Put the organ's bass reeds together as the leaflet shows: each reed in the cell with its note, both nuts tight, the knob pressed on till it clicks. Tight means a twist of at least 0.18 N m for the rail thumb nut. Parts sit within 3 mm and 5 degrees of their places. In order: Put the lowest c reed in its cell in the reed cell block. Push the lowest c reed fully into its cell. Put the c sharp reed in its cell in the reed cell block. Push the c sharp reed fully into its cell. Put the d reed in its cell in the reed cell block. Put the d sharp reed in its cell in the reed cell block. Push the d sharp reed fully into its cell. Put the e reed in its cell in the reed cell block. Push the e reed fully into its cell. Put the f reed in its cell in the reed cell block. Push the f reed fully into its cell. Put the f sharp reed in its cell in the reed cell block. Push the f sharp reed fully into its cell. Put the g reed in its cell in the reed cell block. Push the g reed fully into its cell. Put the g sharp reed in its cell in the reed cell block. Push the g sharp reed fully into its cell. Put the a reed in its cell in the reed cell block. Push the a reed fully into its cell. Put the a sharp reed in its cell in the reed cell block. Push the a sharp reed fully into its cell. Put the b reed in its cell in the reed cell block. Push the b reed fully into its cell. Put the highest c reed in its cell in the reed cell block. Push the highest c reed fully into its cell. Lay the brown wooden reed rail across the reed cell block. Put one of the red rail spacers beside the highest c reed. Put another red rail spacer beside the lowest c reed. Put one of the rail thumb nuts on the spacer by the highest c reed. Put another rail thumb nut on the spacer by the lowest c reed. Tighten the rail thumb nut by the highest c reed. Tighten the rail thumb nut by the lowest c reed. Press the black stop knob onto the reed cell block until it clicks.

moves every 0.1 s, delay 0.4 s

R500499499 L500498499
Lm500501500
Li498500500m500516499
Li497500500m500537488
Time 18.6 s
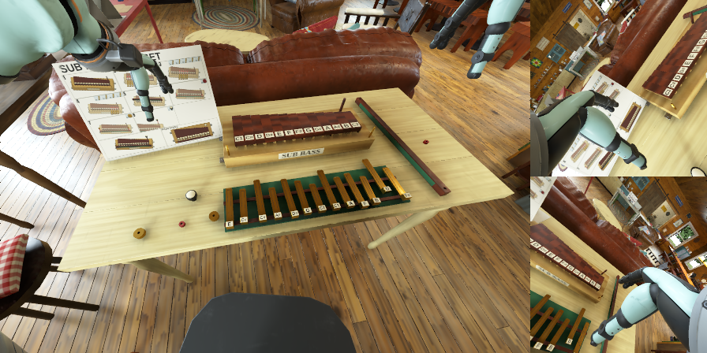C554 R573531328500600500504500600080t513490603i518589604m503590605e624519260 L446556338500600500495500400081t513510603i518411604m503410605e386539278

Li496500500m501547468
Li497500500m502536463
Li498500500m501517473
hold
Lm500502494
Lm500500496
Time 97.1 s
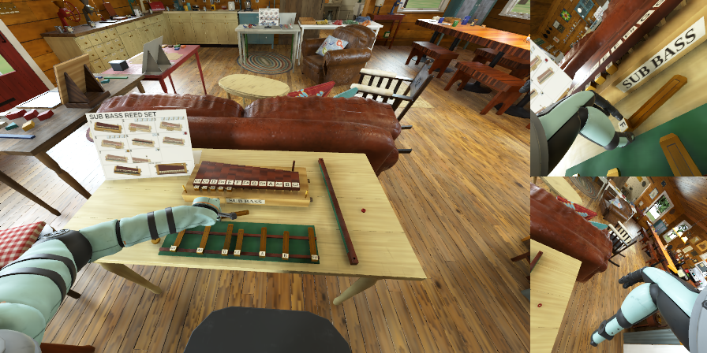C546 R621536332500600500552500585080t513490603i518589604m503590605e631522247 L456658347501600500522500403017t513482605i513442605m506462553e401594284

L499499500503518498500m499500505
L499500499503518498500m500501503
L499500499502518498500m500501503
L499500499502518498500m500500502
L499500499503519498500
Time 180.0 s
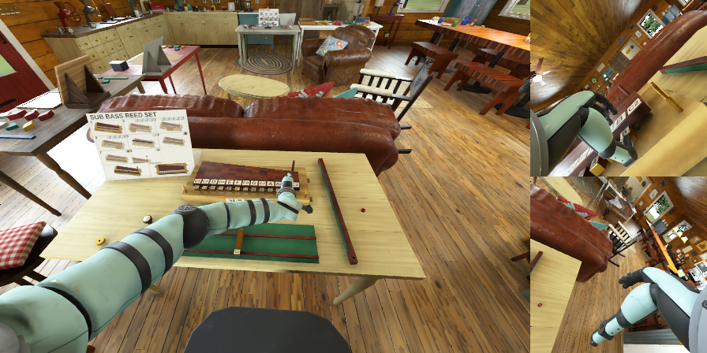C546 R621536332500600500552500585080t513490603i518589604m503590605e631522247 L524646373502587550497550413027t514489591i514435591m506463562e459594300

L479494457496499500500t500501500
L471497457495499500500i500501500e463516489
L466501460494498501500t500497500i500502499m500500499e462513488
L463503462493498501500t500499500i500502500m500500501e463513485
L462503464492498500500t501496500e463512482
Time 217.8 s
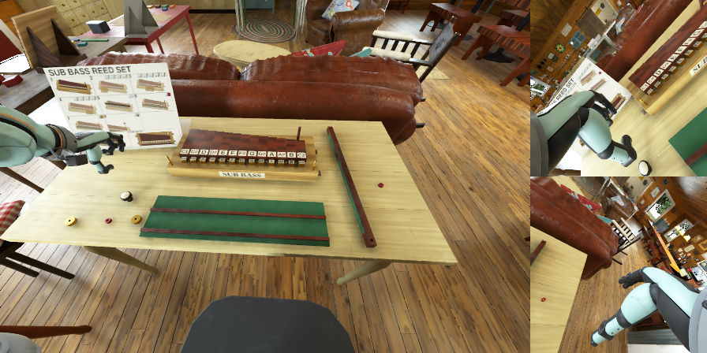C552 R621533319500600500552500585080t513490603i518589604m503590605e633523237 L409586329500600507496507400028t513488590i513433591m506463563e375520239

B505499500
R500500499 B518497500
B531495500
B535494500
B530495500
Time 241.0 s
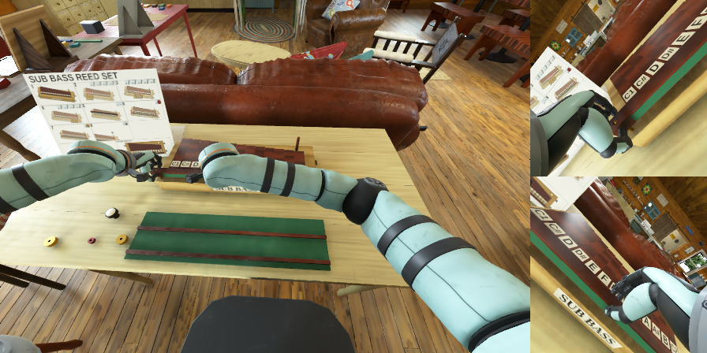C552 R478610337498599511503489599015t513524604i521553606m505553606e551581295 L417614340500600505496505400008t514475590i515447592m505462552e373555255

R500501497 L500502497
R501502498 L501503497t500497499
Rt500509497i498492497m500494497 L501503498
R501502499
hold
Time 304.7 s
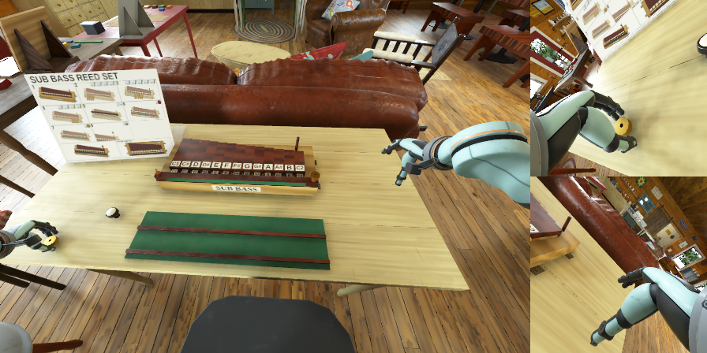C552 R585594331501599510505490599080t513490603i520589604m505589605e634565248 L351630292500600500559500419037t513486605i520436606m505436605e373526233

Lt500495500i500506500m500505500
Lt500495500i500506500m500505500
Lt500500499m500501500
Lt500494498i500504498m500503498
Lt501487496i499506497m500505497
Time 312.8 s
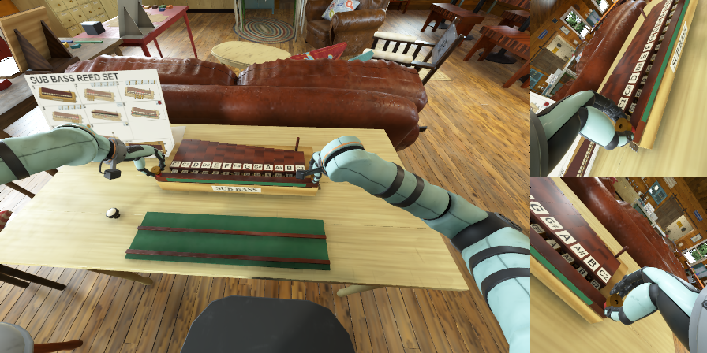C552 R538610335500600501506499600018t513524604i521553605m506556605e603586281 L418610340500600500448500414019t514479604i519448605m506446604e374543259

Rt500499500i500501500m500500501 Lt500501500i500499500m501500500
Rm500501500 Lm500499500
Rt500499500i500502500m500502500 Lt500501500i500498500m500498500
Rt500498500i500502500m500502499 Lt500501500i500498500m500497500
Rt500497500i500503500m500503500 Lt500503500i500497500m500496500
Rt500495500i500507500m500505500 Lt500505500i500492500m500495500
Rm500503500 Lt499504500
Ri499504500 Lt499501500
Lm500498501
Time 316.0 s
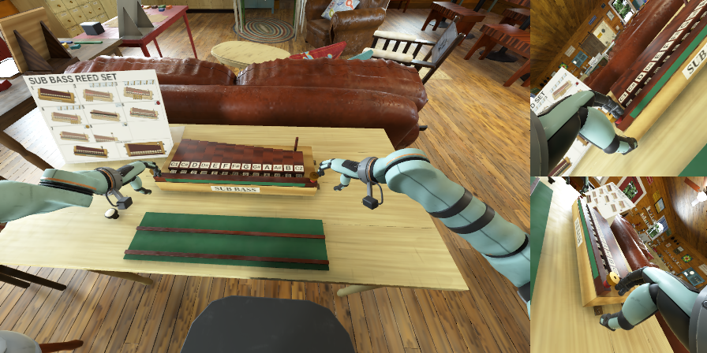C552 R548611330487598515435480573044t513511604i518568605m506568605e620588258 L417611329504598520484520403041t513489604i520433605m508437603e370537247

R482502501m501507501 L505501518i501489501m500496501
R485502509i500502500m501510502 L513501513i502484502
R492502517m501510502 L519502507i503479502
R503501518m501507501 L525501502i503478501
R512499512m500501500 L526497497i504489499
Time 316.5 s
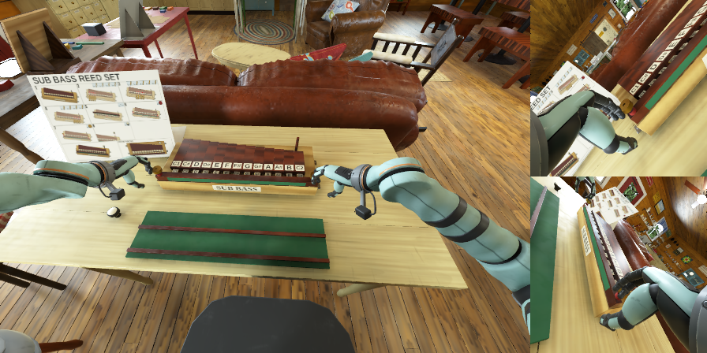C552 R542611326487598516435479573039t513511604i520566606m505561604e620590259 L411611336503598520486520403036t513489604i518445603m505434605e371537249

R514497507m499497500 L517495491i502500500
R511497506 L510497484i501507501
R512498504 L501499482i500509501
R516498499i498495500 L493500484
R515499492i498493500e508499488 L487499490m499505499
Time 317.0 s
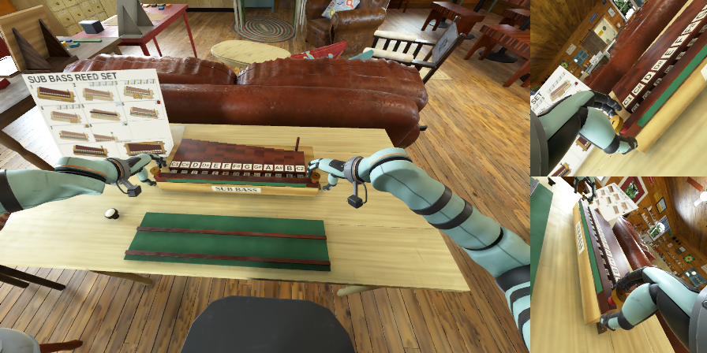C552 R541612331486598514434480573046t513511604i521569605m506571606e616590262 L420611336503598520486520403049t513489604i520423605m505432605e371542251

R509499484i498490499e507501486 L483499496m498507499
R499498481i500489499e505502490 L479499500m497507499
R489498484i501492499m500500499 L475500502m494507499
R484499488i501498500 L475501509
R484499491i501503501 L483502516m496498501
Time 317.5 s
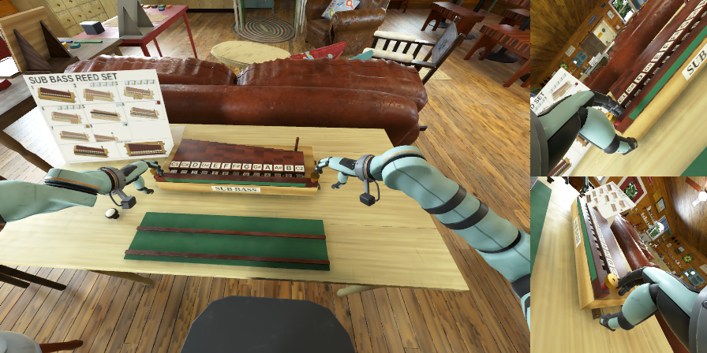C552 R548612332487598515435480573047t513511604i518573605m505568606e619588259 L419611329503598520484520403046t513489604i520432606m510429605e370538248

R483500494i501504501 L494502519i499493500m499497501
R482501501m502509502 L505502518i500489501m501496501
R486502510m502510503 L514502513i501485501e501511513
R493502517i500501500m501510503 L519501506i502482501
R503500516m500507501 L524499500i504486500
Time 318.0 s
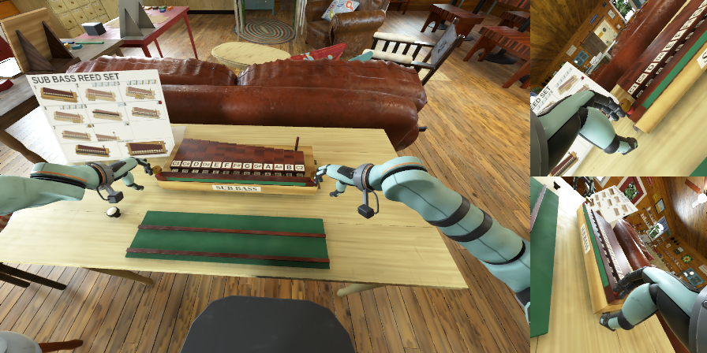C552 R544611326487598515435480573039t513511604i519565605m504560603e620590258 L411611334503598520485520403037t513489604i519442604m504436605e371536248

R511498510m499500500 L522497496i504495500
R513497507m499497499 L515496490i501504500
R511497507m499495499 L509497485i500507500
R513498505 L502499483i499507500m500503499
R517499500i499495500m500499500 L494500484
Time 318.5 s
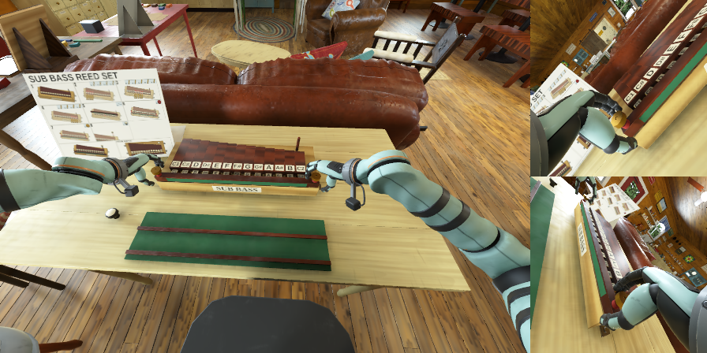C552 R540612330487598514434481573045t513511604i520567605m506572606e616591261 L418612336503598519486520403048t513489604i520425605m506431606e372541251

R516499491i499493500 L488499489m498507499
R509499483i499491500 L483499496m497508499
R499499481i500490500 L479499501m496507499
R488498484i501493499 L475500503m495506499
R484499489i501498500 L478503508m497498501
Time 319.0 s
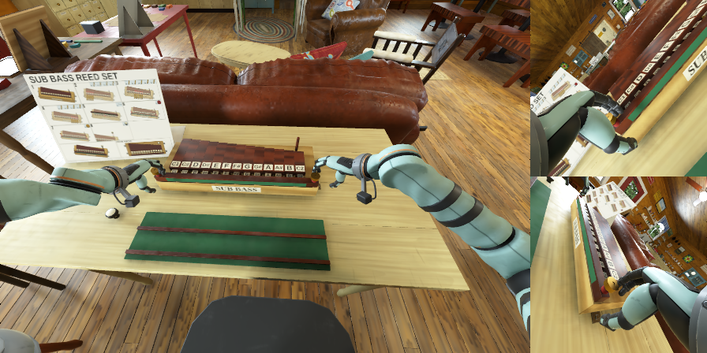C552 R547612333487598515434480573047t513511604i520574605m505568605e619589260 L420611330503598520485520403047t513489604i520432605m509428605e371539249

R485500491i501502500 L484503515m498497501
R484501494i501504500 L495501518i499493501m500496501
R481501501m502509502e487510510 L505502518i500489502
R485502509i500502500m502511502 L513502514i502484502
R492502517m501512502 L519502507i502479502
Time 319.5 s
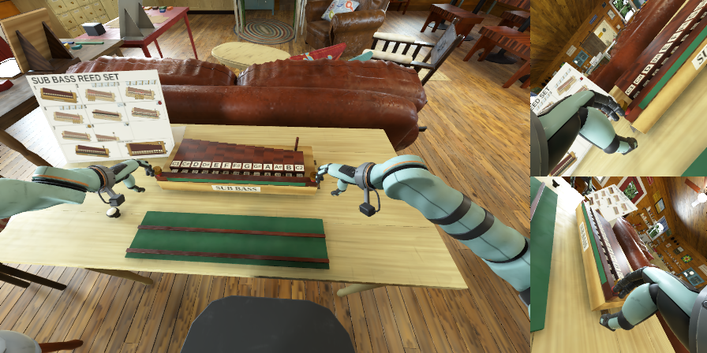C552 R545611327487598515435480573038t513511604i519564605m504561604e621589258 L412611332503598520485520403038t513489604i520440604m505437604e371536248

R503500518m501508501 L524500501i503480500m500499500
R512499511m499500500 L524497497i504492499
R513497506m499496499 L516496490i502502500
R511497507 L509497484i501508500
R513498505 L501499483
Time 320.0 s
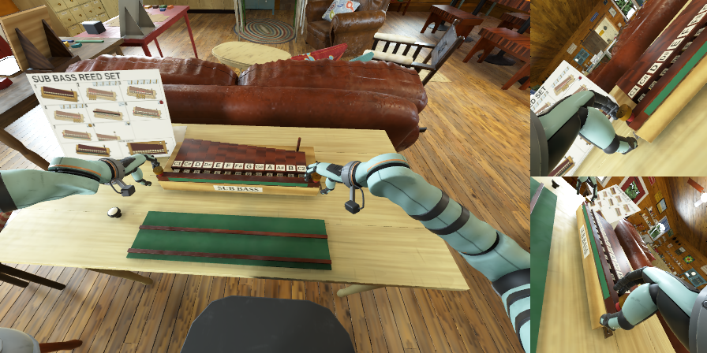C552 R539612330487598514434481573045t513511604i520567605m506571606e617592261 L417613337503598520486520403046t513489604i518427606m505433605e373541251

R517499499i499495500m500499500 L493499485i499505500m500504500
R515499491i499493500 L487499489m499507499
R509498483i499491500 L483499495m498509499
R499498481i500490500 L479499499i500501500m496511499
R488498484i501493500 L475500502m494511499
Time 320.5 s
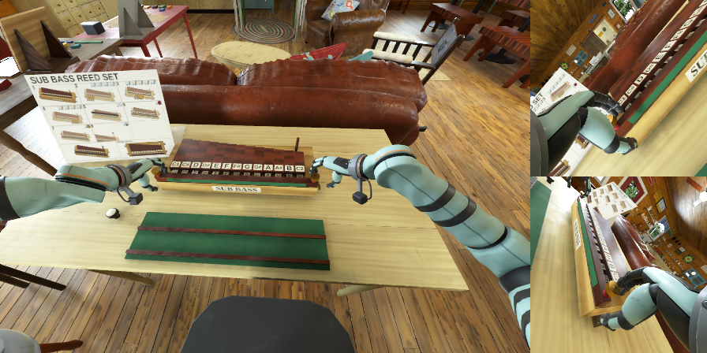C552 R544612334487598514434480573046t513511604i521572605m505568605e618590262 L422612332503598520486520403048t513489604i520430605m506427606e372541251

R483499488i501498500 L473501508m492511498
R483499491i501502500 L478503516
R483501495i501504500 L493501519i500495501m498497501
R483502501m502509502 L506501519i500491501m500494501
R487502509i500502500m501511502 L515501513i501487501
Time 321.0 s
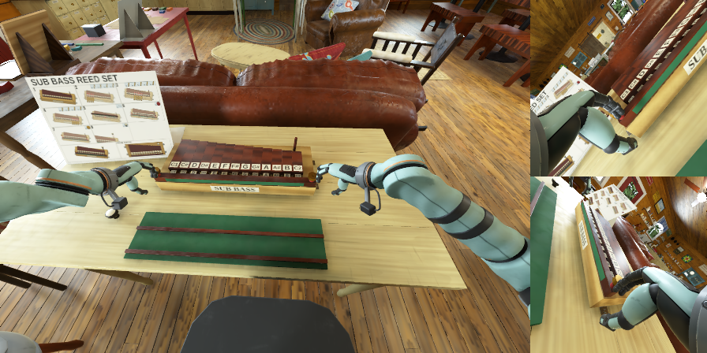C552 R545612328487598515435480573041t513511604i519564605m505566605e619589258 L413611331503598520484520403040t513489604i520435605m508437604e370537248

R494501516m501511502 L520500505i502486501
R503499516m500507501 L518497504497500501500i504492500
R510498510 L510493508492500502500i503499500
R509497504m499497500e500501500 L504494507492501501500i501503500
R504498501m499495499 L501497503496501500500i499505500
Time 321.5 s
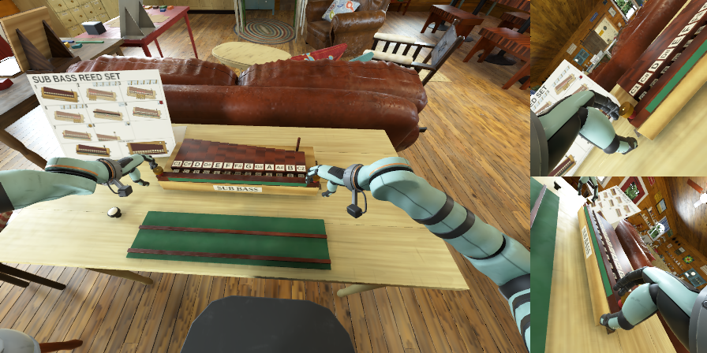C552 R539612328487598515434480573044t513511604i520567605m506568605e618592260 L414613337503598520486520403044t513489604i518431605m505433605e373541251

L500499500499500500500
Ri499497500m500495499
hold
R499498502498500498500m500496500 L501497500497500501500
R494497507494500494500i499497500m500495500 L500496502491500502500
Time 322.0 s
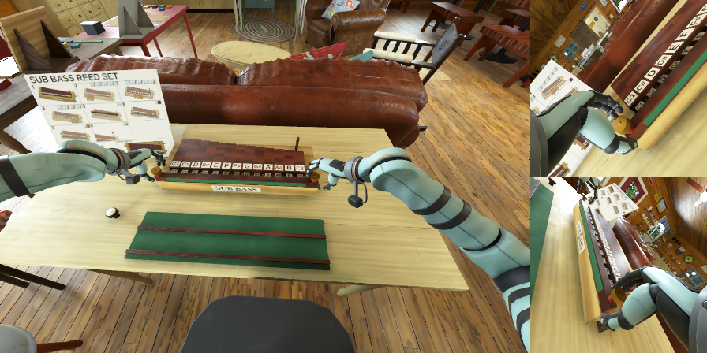C552 R541612332487598514434480573046t513511604i520569605m505571606e616591262 L417611340502600510485510402045t513489604i520431605m505433605e373543256

R492495508491500492500i500498500 L500496502491500501500
R494494505490500492500i501500500m500501500
R497495500493500494500i500501500
Ri500501500
hold
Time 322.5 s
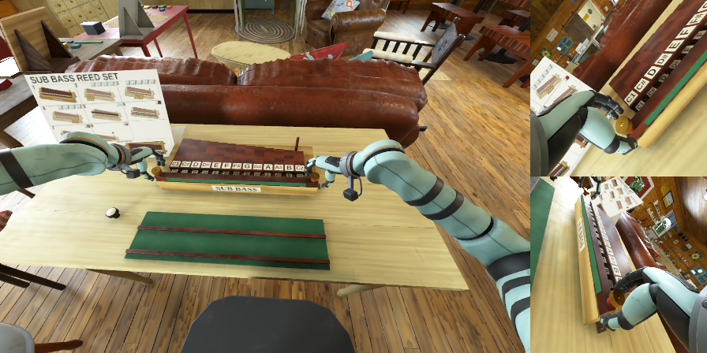C552 R539612334493599508433489574042t513511604i519567605m505566605e614589267 L417611340500600502485502401044t513489604i520432605m505433605e373543258

R501498499500500500500
hold
hold
hold
R502500498504500504500
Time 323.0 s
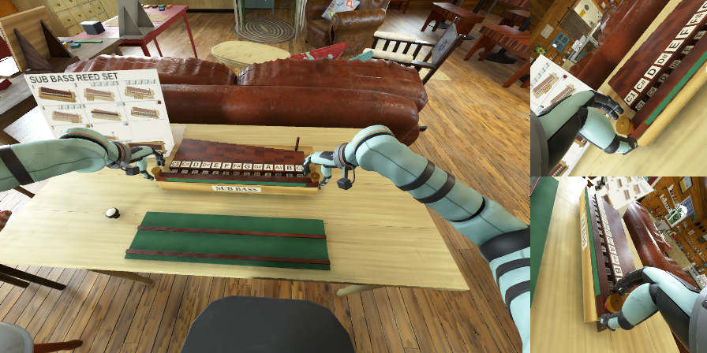C552 R539610334500600500433500574043t513511604i520567605m505568605e612584274 L417611340500600500485500401044t513489604i520432605m505433605e374543259

R505501497508500507500
R507502493510500508500
R509502491510500508500
R511501498506500505500
R513500504
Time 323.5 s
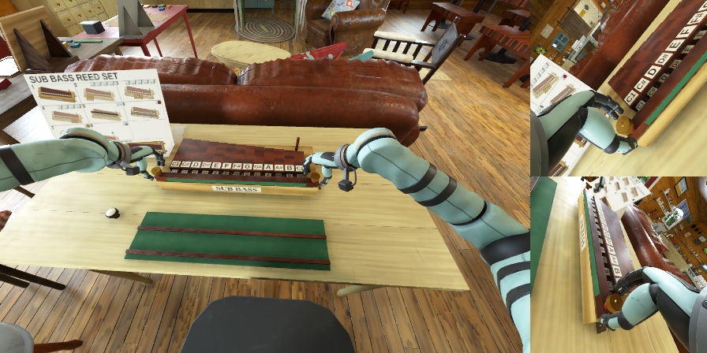C552 R539611334496600504433495574043t513511604i520567605m505568605e612585273 L417611340500600500485500401044t513489604i520432605m505433605e374543258

R515500502
R517499496i499496500
R514499488i499494500
R507499482i499491500
R497499481i501489500
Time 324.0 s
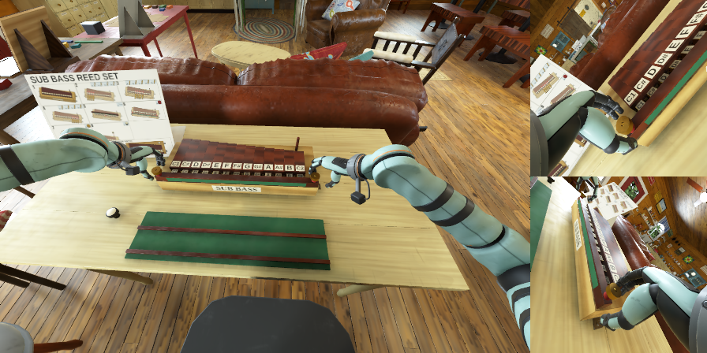C552 R543612334487598515434480572045t513511604i521571605m505568605e617590263 L417611340500600500485500401044t513489604i520432605m505433605e374543259

R488498483i503489500
R483499484i505493500
R483500489i503500500
R481501495i501504500
R480502502m502508502
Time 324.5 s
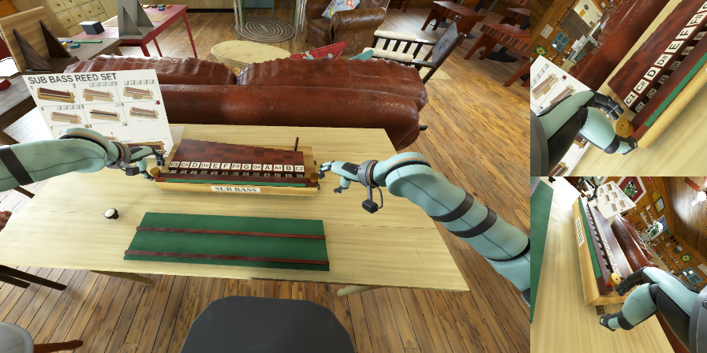C552 R547612328487598515435480574042t513511604i516565605m505568605e621588256 L416610340500600500485500401044t513489604i520432605m505433605e373543258

R484503510i500504500m502513503
R490503516m502519505
R501503518m502524506
R508504519498500499500m502530507e496500506
R505503522495501496500m503535507e492495517
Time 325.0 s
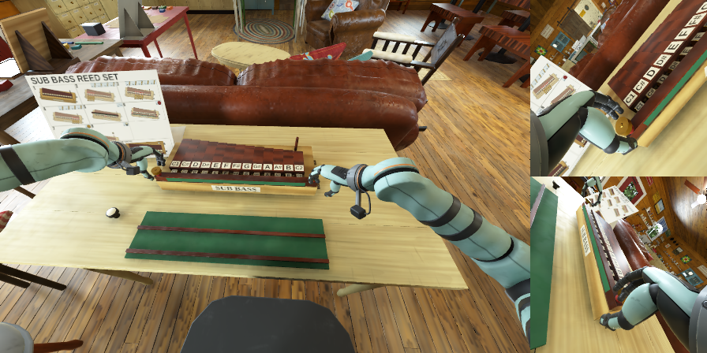C552 R540611327487598516435479573036t513511604i520566605m504554601e618591260 L417610341500600500485500401044t513489604i520432605m505433605e373543260

R499503526491501493500m502540507 Le500496501
R502503507499500500500t500503500i500497500m501541508
Rm501549509
Rm500553507
R506504504504500503500m499554507
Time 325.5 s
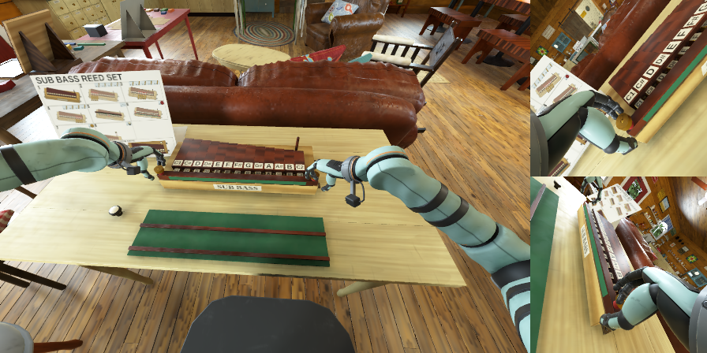C551 R540611332489599513433483573032t513511604i520567605m506546598e616591268 L417610342501600501485501401044t513489604i520432605m505433605e374544263

Rm498554507
R503505508m496552503
R501504509m496550503
R501504509m495549503
R501503509m494548502
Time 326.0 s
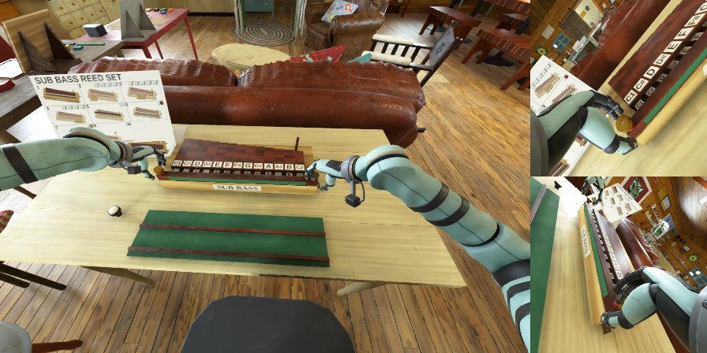C552 R539610331489599512433484573029t513514605i520564605m506547600e616590268 L417610342500600501485501401044t513489604i520432605m505433605e375543263

R501503509m494547502
R500503508
hold
R500503508
R501502507
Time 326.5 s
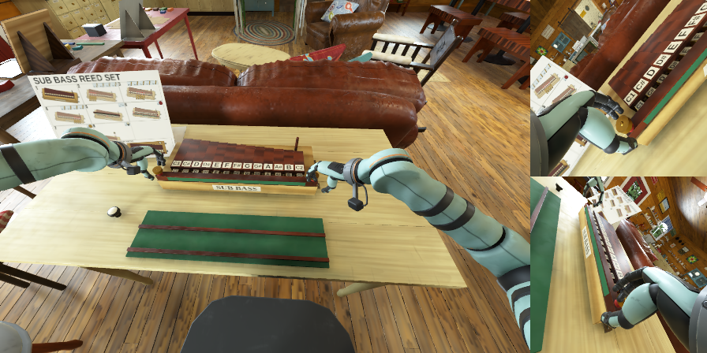C552 R539610329488598512433483572032t513514604i520564605m505553601e617590265 L417610342500600501485501401044t513489604i520432605m505433605e374543262

Rt500501500
R499497508t500497500i500503500m496546499 L500496503
R499489509 L500488503
R498485515497501497500m497545498 L499486503500497500500
R497488523494501494500m497534498 L498488502500491500500
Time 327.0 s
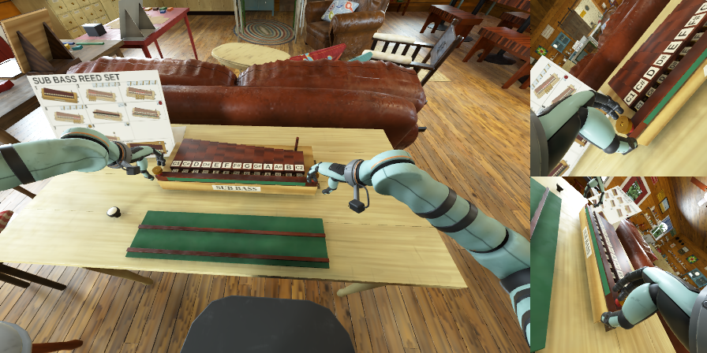C552 R540610328488598513433483572033t513514604i520564605m504556602e617590264 L417610341500600500485500401044t513489604i520432605m505433605e374542261

R496495520492501493500m503483501 L499493499500488500500
R497498516492501492500m504471503 L500498496500489500500
R498503510495501494500m503474501 L501503496500492500500
R500510503m501487500 L501510497
R500511500500500500500 L501511499
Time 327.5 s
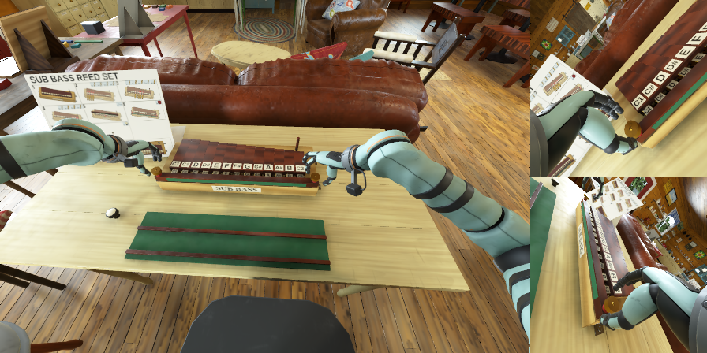C552 R539606332494600506433492574059t513511604i520567605m502599603e616584269 L417605340500600500494500400044t513489604i520432605m505433605e374540258

R500508499m500498500 L501507500
R501504499 L501503500
hold
hold
L500498498
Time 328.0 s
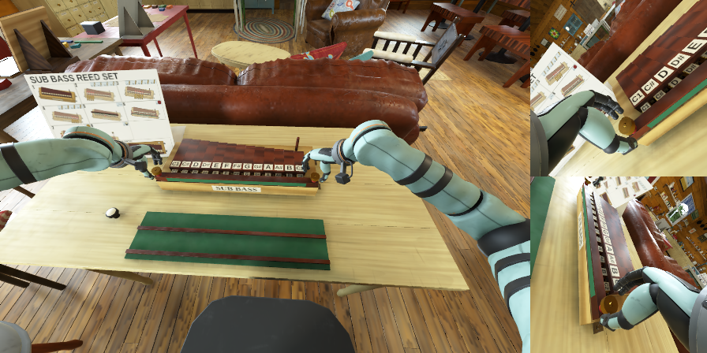C552 R538610337501600499433501575044t513511604i520567605m505568606e611582276 L417609340500600500504500400044t513489604i520432605m505433605e374542260

hold
R500499499500496500500t500503500i500497500m500496500 Lt500497500i500503500m500503500
R501499499500481500500t500505499i500498500m500497499e497502502 L501500499t500495500m500502500
R501499499500471500500t501518497i499491499m500492498 L501500499500496500500t501482497i500508499m500508498
R501498499500481501500t500502500i500499500m500499500 L500500499500482500500t500498500i500501500m500501500
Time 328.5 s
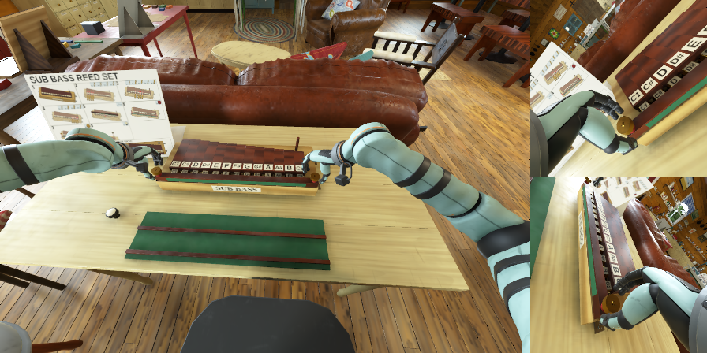C552 R538611337500600499433501575043t513511605i520567605m505568605e611583276 L417610340500600500504500400044t513489604i520432605m505433605e374543260

R500498499500494501500t501512498i499493499m500493499 L500499499500472500500t501486497i500508499m500508499
Rt499496501i500502501m500502501 L501498499500480500500t500507501i500499500m500498501
hold
Rt500495501 Lt500509501
Rt500499500i500497500m500497500 Lt500498501i500502501m500503501
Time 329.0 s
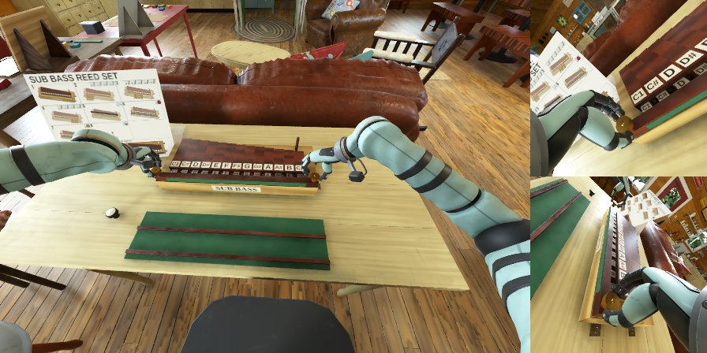C552 R538611336500600499414500552032t513518604i520562605m505563605e610583276 L416611340501600500521500402030t513480604i520437605m505438604e375544261

Rt500501500i500494500m500490500 Lt500489500i500509500m500510500
Rt500502500m500489500 Lt500494499i500501500m500502500
Ri500494500m500495500 Lt501482495i499508498m500508497
Rm500499500 Lt500501500i500500501m500504500
Rt501512498i500494499m500496499 Li500499501m500504501
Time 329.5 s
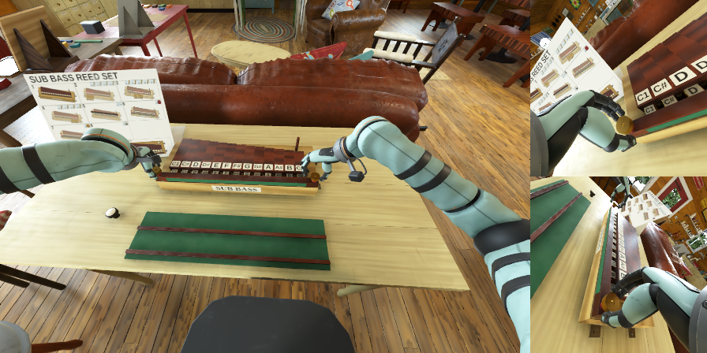C552 R538611336500600499414501551034t513515605i520561606m505562605e610583276 L417611340501600500533499405033t513484605i520438605m505438605e376545264

Rt502526492i499489496m499489495 Lt501490498i500504499m500503499
Rt504537485i498484493m499484492 Lt502474491i499512496m500509496
Rt504537484i497483493m499487493 Lt502477492i499510497m500508496
Rt505536483i497482492m500487494 Lt501481494
Ri497481492 Lt502478492i499510497m500511496
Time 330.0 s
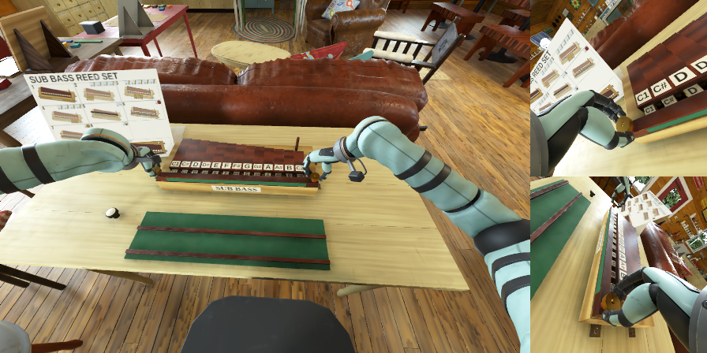C552 R538611336500600499414501551021t513518605i520553605m505552605e610583277 L417610340501600500533500405024t513480605i520441606m505444606e376545264

Rt506535484 Lt502474490i498512497m499513495
Rt505533486i498483493m498489494 Lt502473489
Rt504527490i500487496m497492496 L500498499501503500500t503468485i498514495m499515493
R499498498t504523492i500490496m497494497 L500499500500517500500i498515495
R499498497500503500500t504520494i499491497m499495498 L500499500500531500500t504465482i498517494m500517492
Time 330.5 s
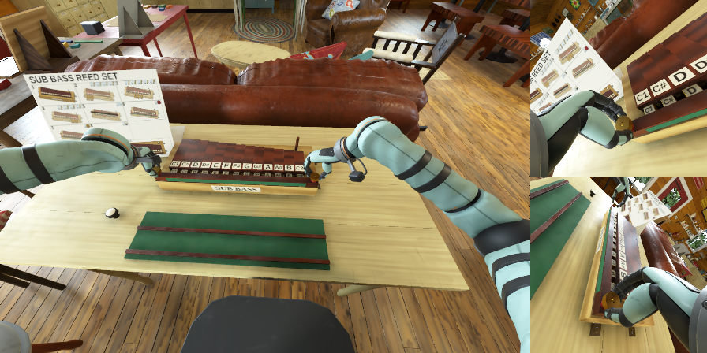C552 R538611336500600499414501551016t512521604i519552605m507548603e610583276 L417611340501600500533500405020t513477604i520444605m505445605e375545264

R499498497500517500500t503517495i498492497m500496498 L499499500500536500500
R498498498500531500500t504516496m500496499 L499499500500537500500
R498499499500536500500t506518495i498490497m500494498 L500498500501537500500
R498498499500537499500t509522493i498489496m500491496e492505504 L500498501501534499500
R498498499500538500500t511525492i498488496m500491496 L501498501501520499500
